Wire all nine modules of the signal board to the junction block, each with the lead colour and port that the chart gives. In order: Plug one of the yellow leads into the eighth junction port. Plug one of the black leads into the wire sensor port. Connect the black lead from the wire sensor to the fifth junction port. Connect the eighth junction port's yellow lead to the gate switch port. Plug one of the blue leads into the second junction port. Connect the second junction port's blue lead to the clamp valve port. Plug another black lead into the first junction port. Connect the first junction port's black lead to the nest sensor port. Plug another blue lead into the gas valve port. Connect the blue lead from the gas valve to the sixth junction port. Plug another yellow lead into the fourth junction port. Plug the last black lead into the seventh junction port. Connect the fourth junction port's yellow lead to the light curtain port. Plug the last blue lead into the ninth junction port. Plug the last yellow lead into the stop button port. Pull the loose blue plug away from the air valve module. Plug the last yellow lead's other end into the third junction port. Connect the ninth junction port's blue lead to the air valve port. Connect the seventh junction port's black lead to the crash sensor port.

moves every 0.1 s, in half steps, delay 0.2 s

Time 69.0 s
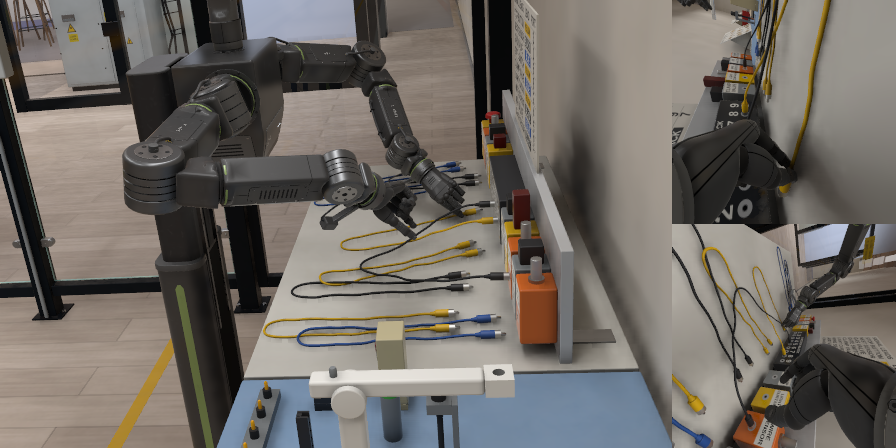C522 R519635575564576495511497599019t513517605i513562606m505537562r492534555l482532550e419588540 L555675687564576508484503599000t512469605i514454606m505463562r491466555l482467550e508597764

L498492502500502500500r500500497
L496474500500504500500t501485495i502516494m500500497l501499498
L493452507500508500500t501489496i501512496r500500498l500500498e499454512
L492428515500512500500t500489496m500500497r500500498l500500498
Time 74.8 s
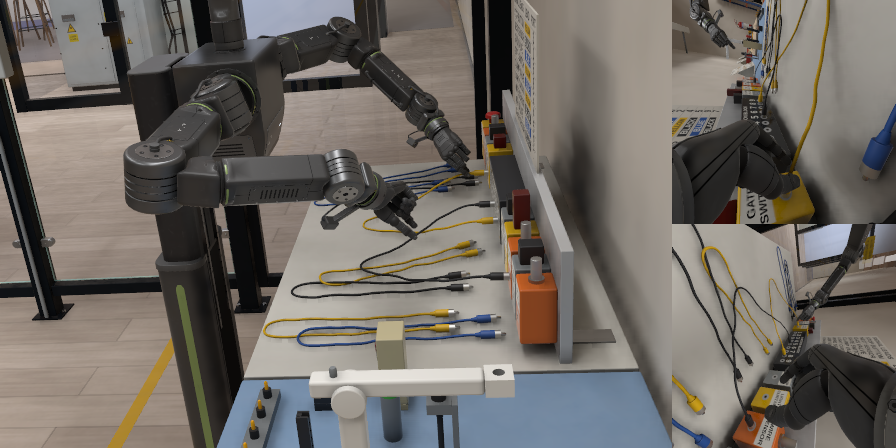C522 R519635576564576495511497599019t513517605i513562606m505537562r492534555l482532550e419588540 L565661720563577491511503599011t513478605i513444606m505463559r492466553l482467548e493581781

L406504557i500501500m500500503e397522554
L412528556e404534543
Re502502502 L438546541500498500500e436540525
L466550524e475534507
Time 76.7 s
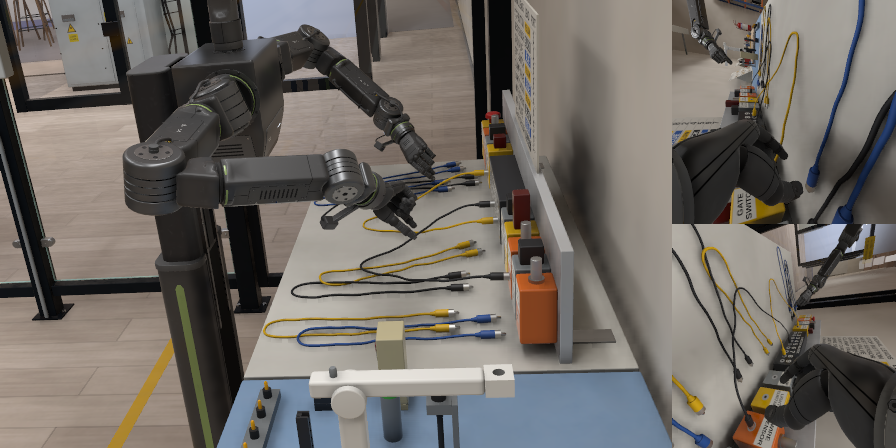C522 R519635576564576495511497599019t513517605i513562606m505537562r492534555l482532550e419589540 L545665732564576492510503599019t512483605i513439605m505463563r492466556l482467550e472586792

L502526498t500495500i500504500
L502540498t500495500
L502544498498502500500t500495500i500504500
L500544500t500496500i500504500
L500538500t500496500i500504500
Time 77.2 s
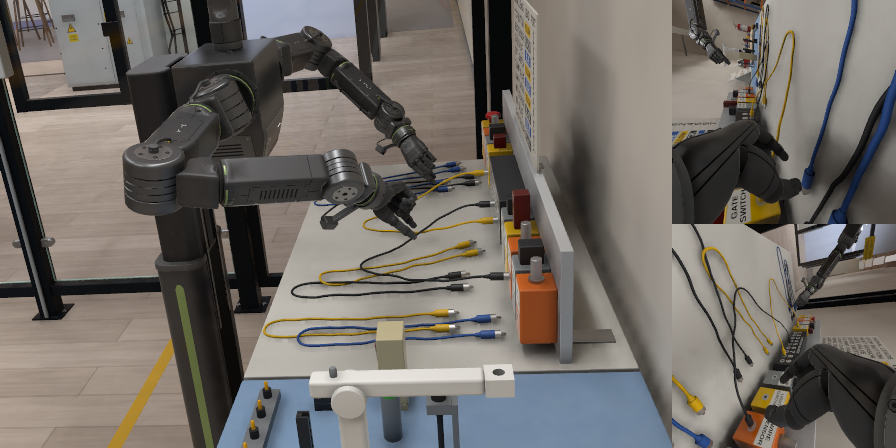C522 R519635576564576495511497599019t513517605i513562606m505537562r492534555l482532550e419589540 L545668731564576491511503599014t513479605i513441605m505463563r492466556l482467550e474588791

L498524500500500500500t500496500i500504500
L498512502t500496500i500504500
L498504500t500495500i500504500
Lt500495500i500504500
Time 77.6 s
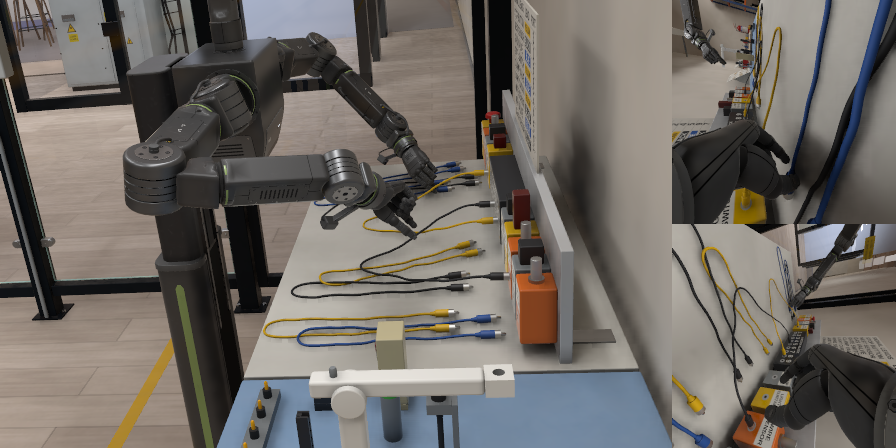C522 R519635576564576495511497599019t513517605i513562606m505537562r492534555l482532550e419589540 L546675731564577490511503599007t513474605i513446605m505463563r492466556l482467550e476592790

Lt501495500i501504500
Lt501494500i500504500
Lt501494500i500505500
Lt501498500
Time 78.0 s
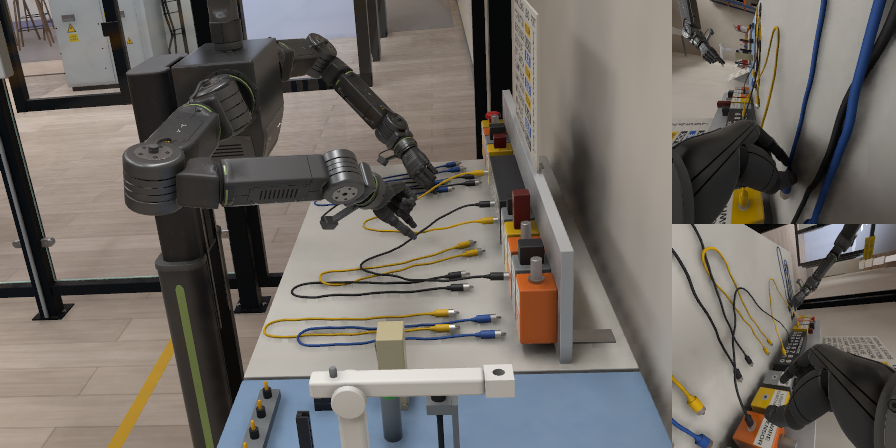C522 R519635576564576495511497599019t513517605i513562606m505537562r492534555l482532550e419589540 L546675731564577490511503599000t511469605i513450605m505463563r492466556l482467550e476592790

Lt501492498i501507498m500500499r500500499
Lt502486495i502513495m500500497r500500497l500500498
L498488502500502500500t503482493i503517493l501500498
L496468502500504500500i503516494m500500497
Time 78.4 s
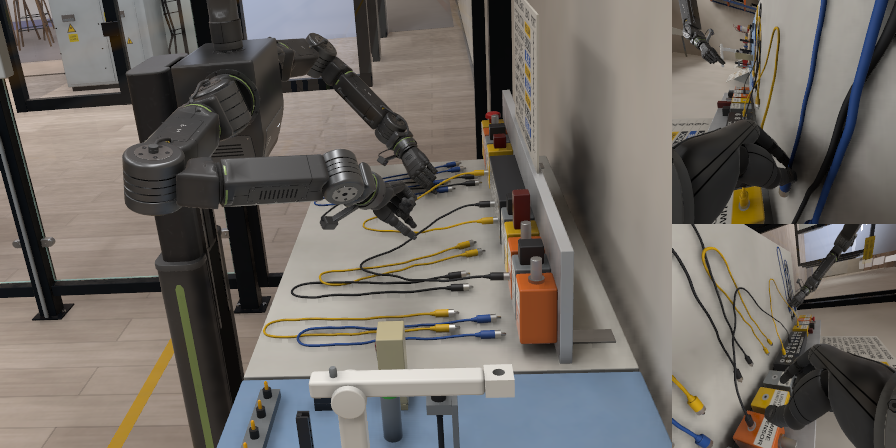C522 R519635575564576495511497599019t513517605i513562606m505537562r492534555l482532550e419589540 L546675731564577490511503599000t511468605i513452606m505463562r492466556l482467550e476592790

L494438503500506500500t502485495i502514495m500500497r500500498l501500498
L492414501500508500500t502489497i502510497r500500498
L493404489500512500500t501490497i501509497m500500497r500500498l500500498
L500408466500516500500t502488496i502510496r500500498l500500498
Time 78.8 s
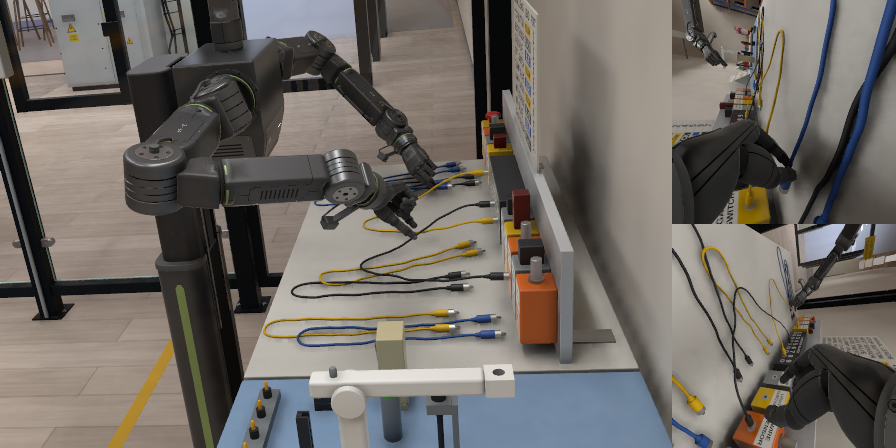C522 R519635576564576495511497599019t513517605i513562606m505537562r492534555l482532550e419589540 L545671731563577489513503599000t512467605i514453606m505463559r492466553l483467548e475590791

L509430435500522500500t502487496i502512496m500500497r499500498
L518458405500528500500t502485495i502513495r499500498l500499498
L523480385500526500500t501490497i501510497m500500498r500499498
L526492374500518500500i501509497r500499499
